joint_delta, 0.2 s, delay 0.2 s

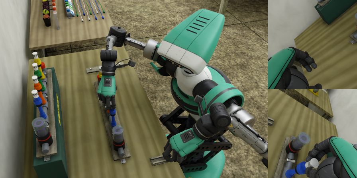R joints 126 51 -83 113 105 -65 5, 496 -53 182, 3 3 -100, 49 87 4, 8, tips 14 35 124, 24 58 124, 6 57 124, -10 43 56, -22 42 51. L joints -14 88 77 122 102 -94 19, 418 334 244, 0 0 -100, -97 25 0, 35, tips 15 -22 124, 24 -72 125, 6 -72 125, -10 -40 66, -22 -39 59. Torso joints 116. Base. Camera 783 713 1001, -34 -66 -67, -88 47 -1

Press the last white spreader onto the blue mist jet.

R485504492507486512499492t502525489i497489496m500488494r500500500l501499500 L499503499497500502500501t500501500i500499500m500501500r500500499l500500500 B500500500
